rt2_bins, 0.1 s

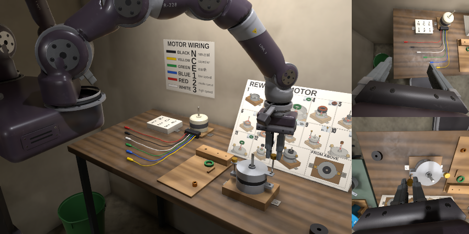R 437 -509 162, -2 -1 -100, -15 99 -1, 17. L 402 256 293, 48 -11 -87, -22 -98 1, 94. Base. Camera -279 -745 571, 72 58 -37, 61 -79 -5

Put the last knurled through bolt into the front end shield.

0 128 129 127 128 128 128 255 128 128 128 128 128 128 0 128 128 128
